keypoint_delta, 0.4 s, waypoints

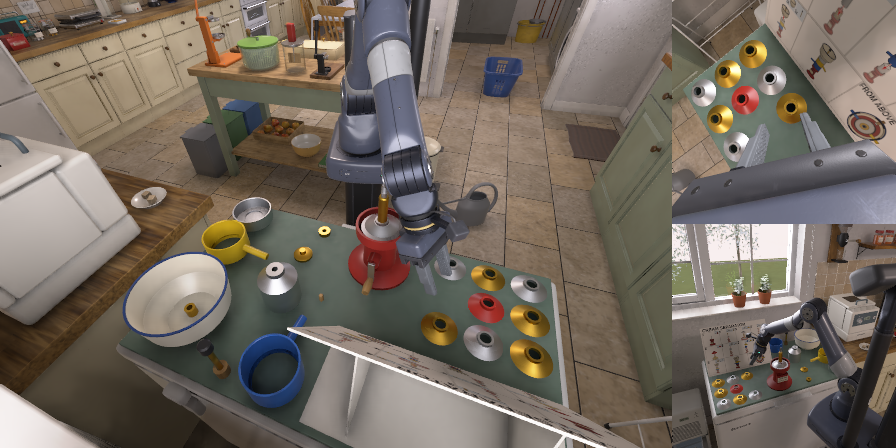R 172 496 356, 32 91 -28, -67 0 -74, 47. Base. Camera 645, -3 69 72, 100 5 0

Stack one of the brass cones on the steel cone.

R519562468504500503498499496
